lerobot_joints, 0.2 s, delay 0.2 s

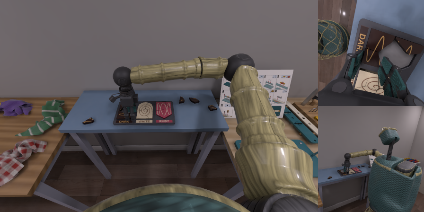R joints 95 33 84 113 -87 -85 4, 646 -13 39, 0 1 -100, 97 -26 0, 53. Torso joints 577. Head -16 44. Camera 129 -23 570, 69 -20 -69, -28 -96 0
{"j1.pos": 95.5, "j2.pos": 33.4, "j3.pos": 84.2, "j4.pos": 113.1, "j5.pos": -86.7, "j6.pos": -85.4, "j7.pos": 4.4, "grip.pos": 47, "t1.pos": 577.1, "pan.pos": -16.1, "tilt.pos": 43.7}

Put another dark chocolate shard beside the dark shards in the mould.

{"j1.pos": 95.8, "j2.pos": 33.3, "j3.pos": 84.3, "j4.pos": 113.0, "j5.pos": -86.3, "j6.pos": -85.5, "j7.pos": 4.4, "grip.pos": 47, "t1.pos": 577.3, "pan.pos": -16.0, "tilt.pos": 43.7}
